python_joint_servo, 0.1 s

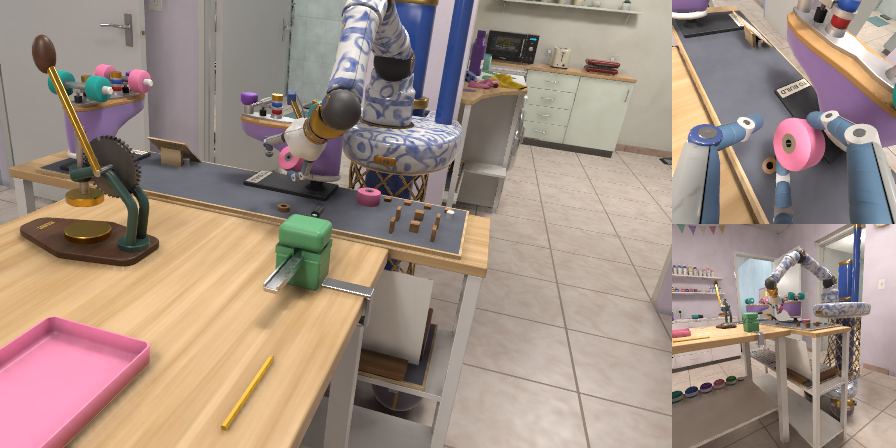R joints 4 56 8 79 -41 91 -99, 479 -145 911, -55 -60 -58, -57 78 -26, 59, tips 0 -35 147, 33 18 147, -35 18 147. Torso joints 542. Base. Camera 1567 248 1246, -90 -22 -39, -27 96 10
arm.servo_j([0.071, 0.983, 0.131, 1.372, -0.722, 1.597, -1.735])
arm.gripper.move(0.059)
arm.move_thumb(0.000, -0.035, 0.147)
arm.move_index(0.033, 0.018, 0.147)
arm.move_middle(-0.035, 0.018, 0.147)
torso.move(0.542)
base.move(0.000, 0.000, 0.000)

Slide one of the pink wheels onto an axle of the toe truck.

arm.servo_j([0.140, 0.975, 0.175, 1.351, -0.758, 1.650, -2.051])
arm.gripper.move(0.044)
arm.move_thumb(0.000, -0.036, 0.147)
arm.move_index(0.020, 0.015, 0.144)
arm.move_middle(-0.019, 0.014, 0.143)
